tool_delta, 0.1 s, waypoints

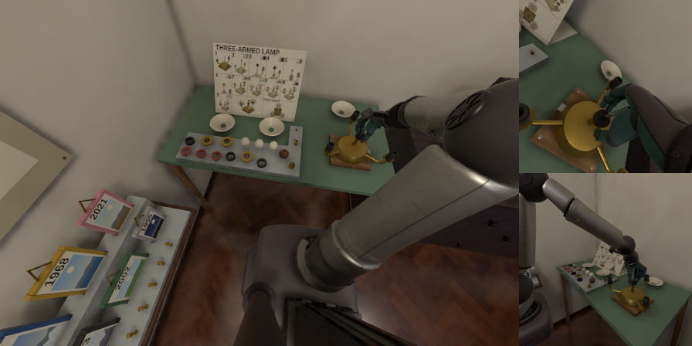R 406 521 478, 0 100 -1, 9 1 100, 41, tips 15 18 125, 24 74 126, 7 74 126, -9 41 59, -22 41 53. Base. Camera 1427, 0 87 50, 100 0 0

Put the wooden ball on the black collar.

R500500500500501499499t500502500i499500500m500501500r500500505l501499503 B500500500
